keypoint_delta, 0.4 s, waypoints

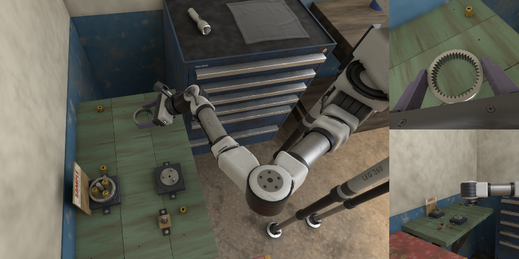R -139 715 500, -81 59 6, 7 0 100, 77. Camera 786, 5 85 53, 100 -6 0

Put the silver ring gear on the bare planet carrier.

R563465386517499472482499452
